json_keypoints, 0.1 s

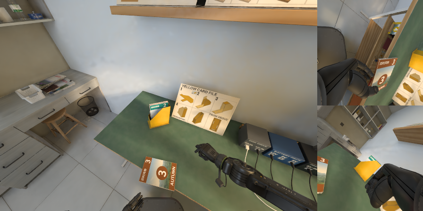R 360 -206 156, 37 28 -89, 70 54 46, 0, tips 18 37 68, 14 40 104, 5 36 62, -9 33 56, -19 32 50. L 183 95 55, 68 -72 13, -25 -6 97, 24, tips 13 -21 104, 18 -58 106, 3 -58 105, -10 -58 102, -23 -60 91. Base. Head 0 45. Camera 131 -1 741, 71 0 -71, 0 -100 0
{"right": {"points": [316.3, -239.9, 262.5, 353.4, -211.2, 151.6, 367.5, -200.4, 160.9], "thumb": [17.9, 36.8, 67.7], "index": [14.5, 39.9, 104.5], "middle": [4.9, 36.4, 62.1], "ring": [-8.5, 33.5, 55.7], "little": [-18.6, 32.2, 49.8]}, "left": {"points": [101.2, 181.7, 39.3, 177.3, 94.1, 76.7, 188.4, 96.6, 34.0], "thumb": [12.6, -20.8, 104.4], "index": [17.6, -57.7, 105.5], "middle": [3.0, -57.6, 104.9], "ring": [-10.3, -58.0, 102.1], "little": [-22.9, -59.6, 91.5]}, "base": [0.0, 0.0, 0.000], "head": [0.000, 0.784]}

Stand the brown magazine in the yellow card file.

{"right": {"points": [316.2, -239.8, 262.6, 353.3, -211.2, 151.6, 367.3, -200.4, 160.9], "thumb": [18.0, 37.7, 67.9], "index": [14.3, 39.8, 104.8], "middle": [4.9, 36.2, 62.7], "ring": [-8.6, 33.5, 55.7], "little": [-18.5, 32.2, 49.7]}, "left": {"points": [102.0, 187.0, 15.8, 194.3, 112.3, 43.8, 198.1, 113.6, -0.1], "thumb": [12.7, -20.6, 104.4], "little": [-23.0, -59.7, 91.5]}, "base": [-0.1, 0.1, 0.000], "head": [-0.001, 0.784]}
